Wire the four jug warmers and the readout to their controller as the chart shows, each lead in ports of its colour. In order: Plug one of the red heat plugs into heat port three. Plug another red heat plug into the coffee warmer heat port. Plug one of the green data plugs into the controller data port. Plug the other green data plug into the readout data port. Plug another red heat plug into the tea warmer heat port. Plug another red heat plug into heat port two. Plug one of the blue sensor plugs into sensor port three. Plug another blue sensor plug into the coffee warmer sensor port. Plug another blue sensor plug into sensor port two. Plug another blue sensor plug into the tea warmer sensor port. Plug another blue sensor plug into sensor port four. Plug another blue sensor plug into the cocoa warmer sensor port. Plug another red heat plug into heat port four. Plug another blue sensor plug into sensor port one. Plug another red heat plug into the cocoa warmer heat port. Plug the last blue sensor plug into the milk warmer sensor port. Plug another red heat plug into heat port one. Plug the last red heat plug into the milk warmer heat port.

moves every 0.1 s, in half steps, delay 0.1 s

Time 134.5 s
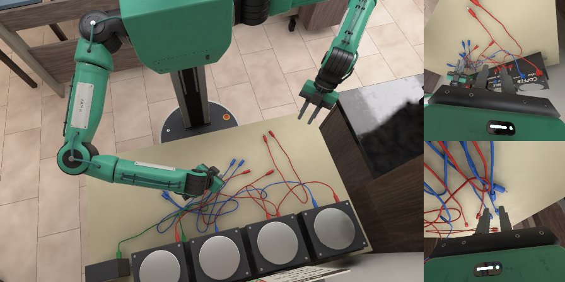C566 R494762328535586537428500569019e385694325 L570713362473586458584500446026e622659471

R500508502500510500500
R498502502
hold
hold
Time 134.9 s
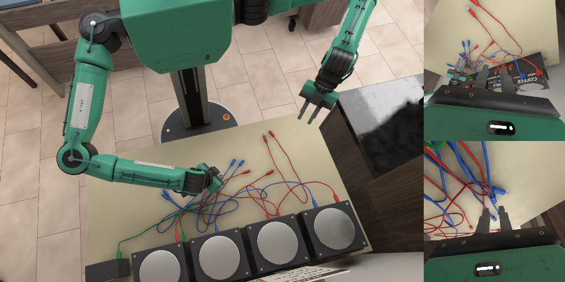C566 R494764328537587534433500575019e384695325 L570713362473586458584500446026e622659471

R501516504
R505532507
R503536507
R501532504
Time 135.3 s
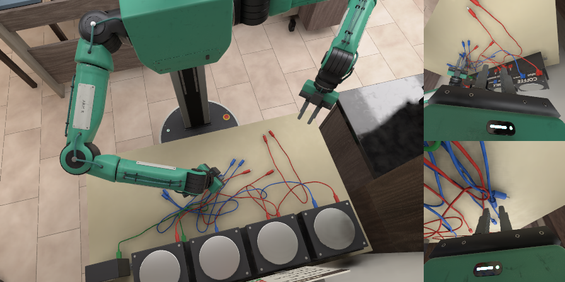C566 R495769329537586534433500575019e386697326 L570713362473586458584500446026e622659471

R500526502
R498516502
hold
hold
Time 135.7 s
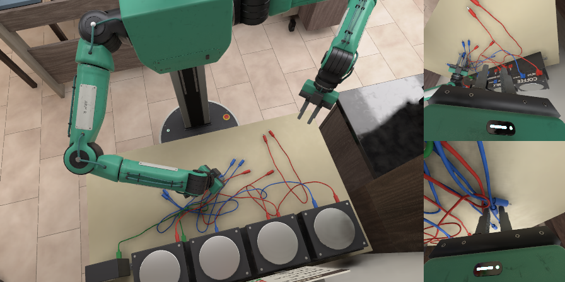C566 R495773329537586534433500574019e387700327 L570712362473586458584500446026e622659471

hold
hold
hold
hold
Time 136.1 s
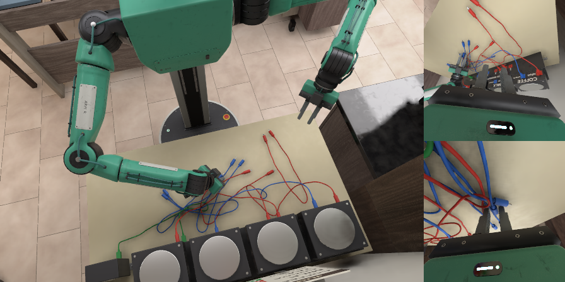C566 R495773329538586534433500574019e387700327 L570713362473586458584500446026e622659470

hold
R496496501e503490495
R496488501498500502500e504484493
R496488499495500505500e508486494
R496492501494498507500
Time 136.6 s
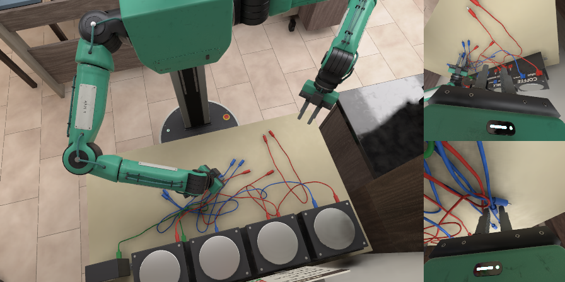C566 R495772329537587533433500574019e387698326 L570713362473586458584500446026e622659470

R496496501494498507500
R496498499494500507500
R496500499494500507500
R496500501492498506500
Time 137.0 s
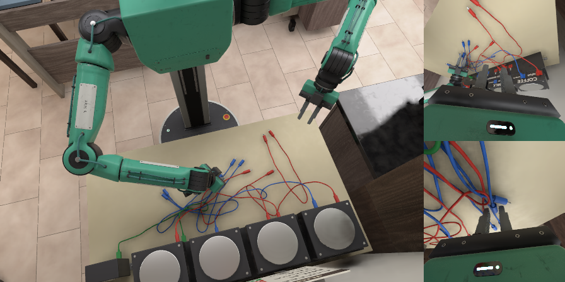C566 R495771329532590530433500574019e388696325 L570712362473586458584500446026e622659471

R498504502495498505500
R498508502497500503500
R498508502
hold
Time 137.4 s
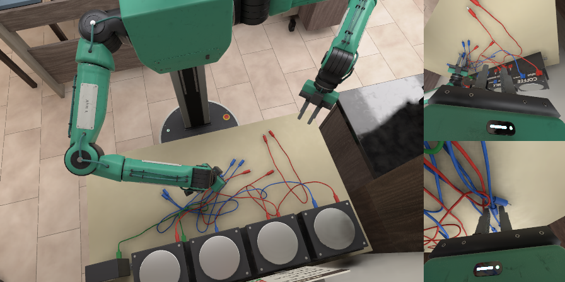C566 R494772329528592527432500574019e390695324 L570713362473586458584500446026e622659471

hold
R498500502500500500481
hold
hold
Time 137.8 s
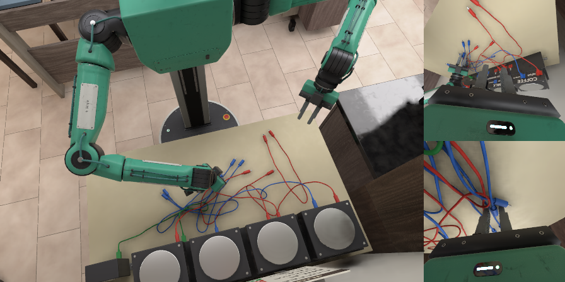C566 R494773329528592526432500574019e390695324 L570712362473586458584500446026e622659471

hold
hold
hold
R496496501
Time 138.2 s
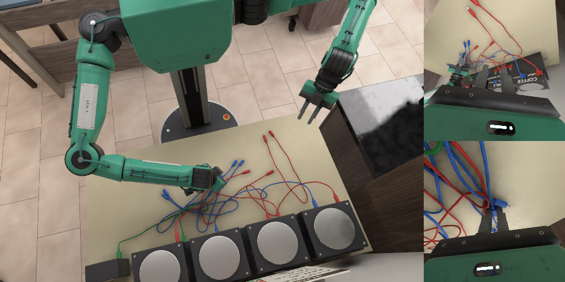C566 R494773328528592526432500574011e390695324 L570713362473586458584500446026e622659471

R493476496500502500500
R490454491500506500500
R492442488500524498500
R495444485503542497500e470474495
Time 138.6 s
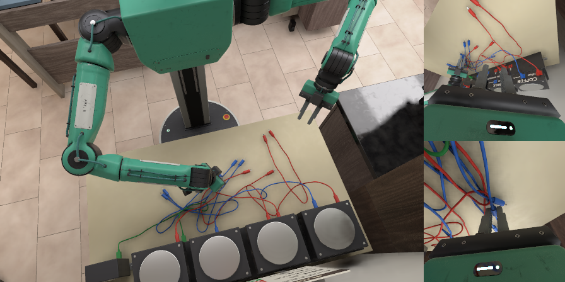C566 R493768327529592526434500575011e388693324 L570713362473586458584500446026e622659471

R499448479503552497500
R501452476500554498500
R502456474500554498500
R502458472501554496500
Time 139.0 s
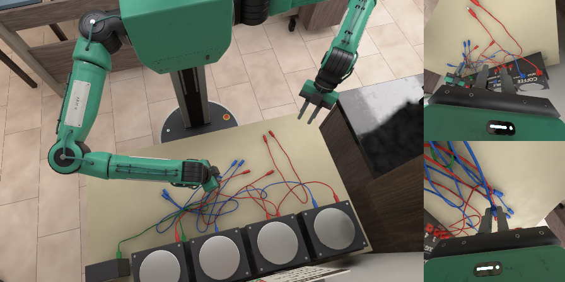C566 R493757323538591515464500593011e382688323 L570712362473586458584500446026e622659471

R503460470501554496500
R501460469501554496500
R501462467499556496500
R502466466498556498500e503490497
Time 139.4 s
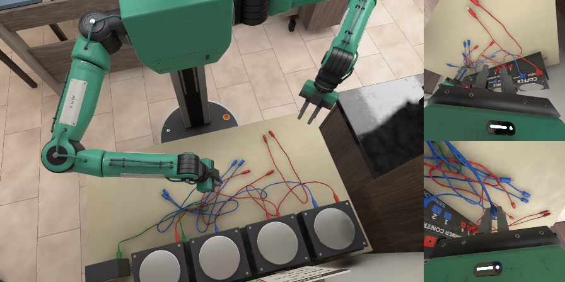C566 R494748316543590499504500600011e379686323 L570712362473586458584500446026e622659471

R502476466498554498500
R502482464498554498500
R503494462498554498500
R503504460498554498500
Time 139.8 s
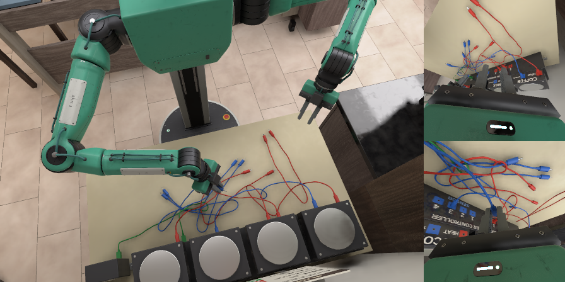C566 R495743308541589481544500590011e380685323 L570713362473586458584500446026e622659471

R503514460497556497500
R504518458497554497500e537522500
R502526453497552497500e541524501
R505530452497550497500e545524502
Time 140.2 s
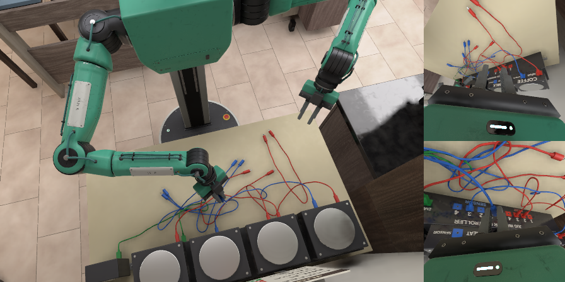C566 R496746299531588464576500565011e387690323 L570712362473586458584500446026e622659471

R507534450496546499500
R508536448498544500500
R506534454498536500500
R504526464498528500500
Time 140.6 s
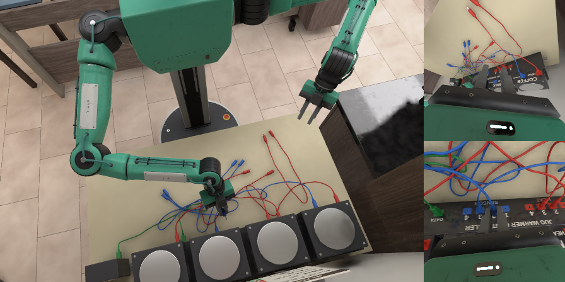C566 R498753288517587454594500535011e397695324 L570713362473586458584500446026e622659471

R503514480498516500500
hold
hold
hold
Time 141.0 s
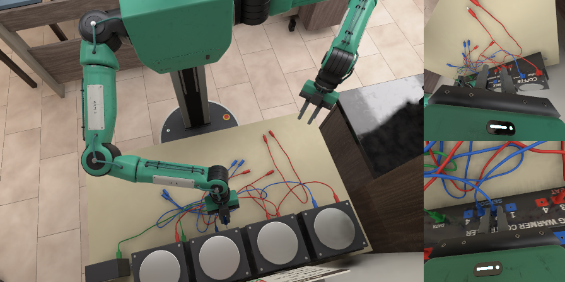C566 R499757282511587452598500522011e402698325 L570713362473586458584500446026e622659471

hold
R498498502 L498498502
hold
R498500500
R502512492498500500500
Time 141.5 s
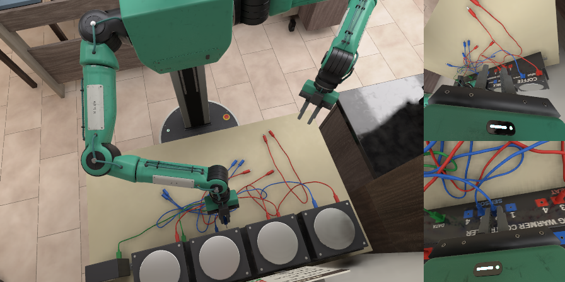C566 R499757283511587452598500522011e402698325 L570713362473586458584500446026e622659471

R503524486496500499500
R502530492496500499500
R498528498
R498516498
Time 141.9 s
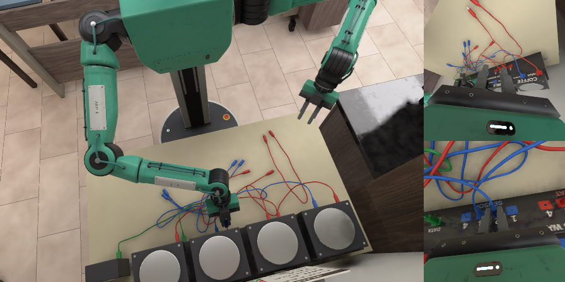C566 R500762280511586450598500522011e403700326 L570713362473586458584500446026e622659471

R500504492
R502498490e509492496
R503498488
hold
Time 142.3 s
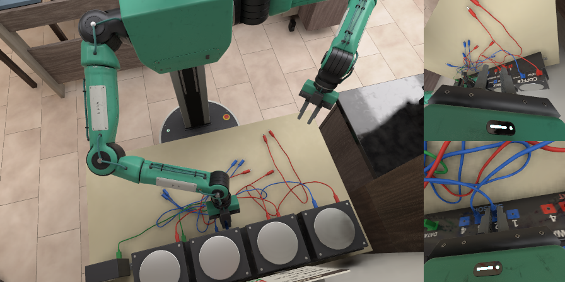C566 R500764279511586450598500522012e405701326 L570712362473586458584500446026e622659471

hold
hold
hold
hold
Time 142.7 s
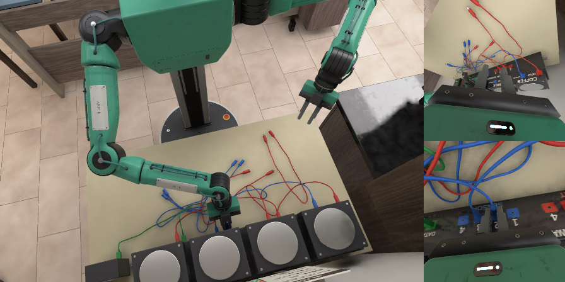C566 R501764278511586450598500522011e405700326 L570712362473586458584500446026e622659471

R499498494
R501498486
R502498482
R501498478
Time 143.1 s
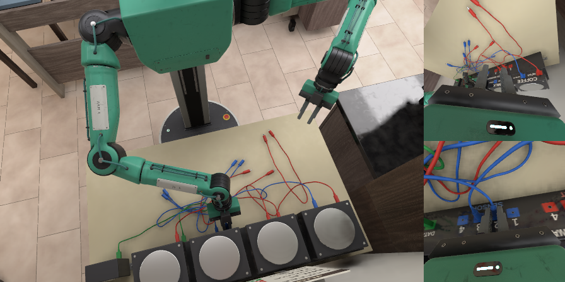C566 R501764277511586450598500522011e406700326 L570712363473586458584500446026e622659471

R501498478
hold
hold
R499498494
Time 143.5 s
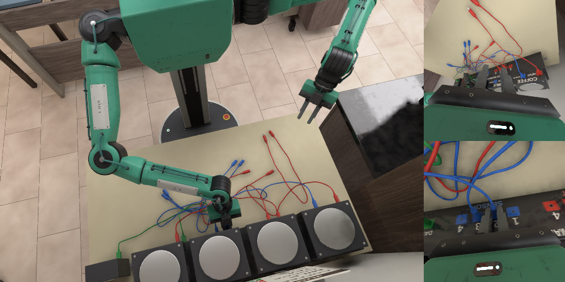C566 R501764276511587451598500522011e407700326 L570712363473586458584500446026e622659470

R498498500497500497510
R498498502497500497506
R497498503498500500500
hold
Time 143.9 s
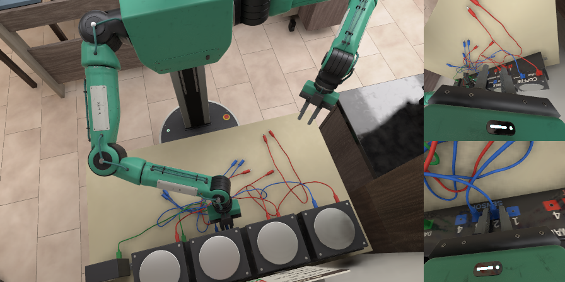C566 R501765276512586450598500522017e406700326 L570713362473586458584500446026e622659470

hold
R495498505
R496500507
R497500505
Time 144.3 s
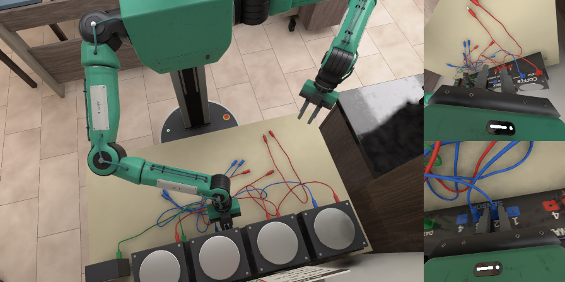C566 R501764276511586450598500522017e406700326 L570712362473586458584500446026e622659471

hold
R498496502500500500483
hold
R498498502
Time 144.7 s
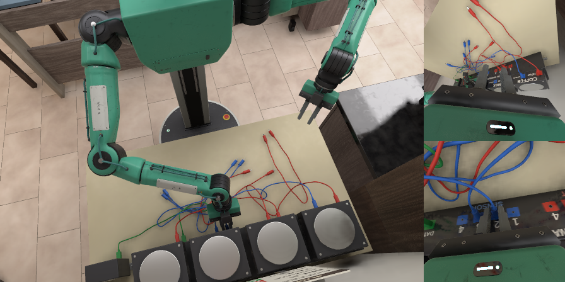C566 R501764277511586450598500522012e405700326 L570712362473586458584500446026e622659471

hold
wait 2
R499498494
R501498488
hold
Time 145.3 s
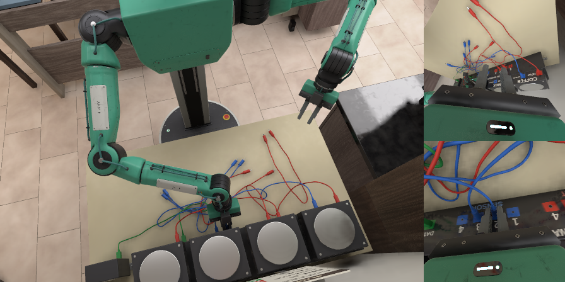C566 R501764277511586451598500522011e406700326 L570712363473586458584500446026e622659471

hold
hold
hold
R498498498
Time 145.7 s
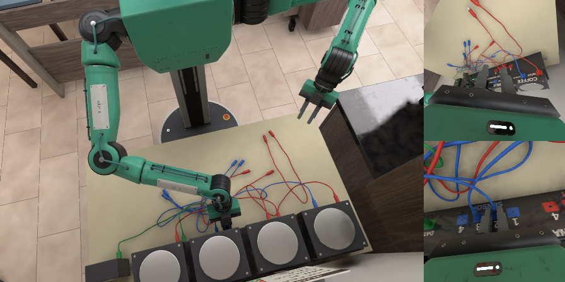C566 R501764277511587451598500522011e406700326 L570712363473586458584500446026e622659470

R497498505
hold
R497498505
hold
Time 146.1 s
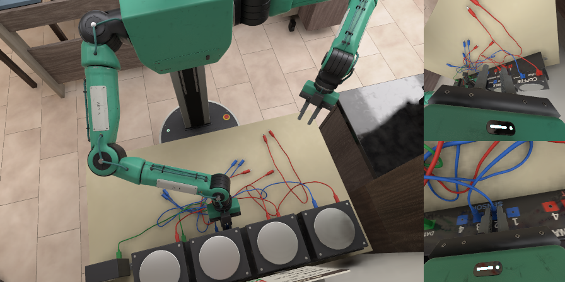C566 R501764277511586450598500522011e405701326 L570713362473586458584500446026e622659470

hold
R497498505500500500511
hold
hold
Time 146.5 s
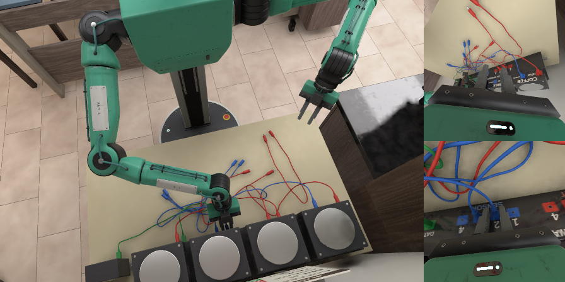C566 R501764277511586450598500522022e405701326 L570713362473586458584500446026e622659471

hold
R497494503
R494476515500498500500e493488494
R491458529500494500504e479478491
